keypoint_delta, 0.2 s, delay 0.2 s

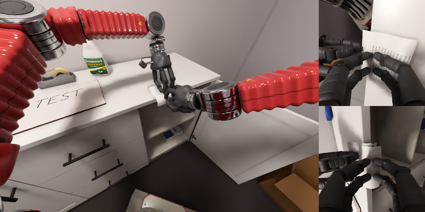R 49 298 355, -40 57 72, 28 82 -50, 4, tips 18 -10 146, 18 10 147, -18 10 146, -18 -9 146. L 28 279 400, 23 91 -34, -51 40 76, 4, tips 19 10 146, 18 -10 147, -18 -10 147, -18 10 147. Head 16 44. Camera 1118, 0 70 72, 100 0 0

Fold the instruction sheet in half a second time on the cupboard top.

R497521505499496503502503498i500500500m500500500r500500500 L501503499497501503501497497t501503501i500501500m500500500r500501500
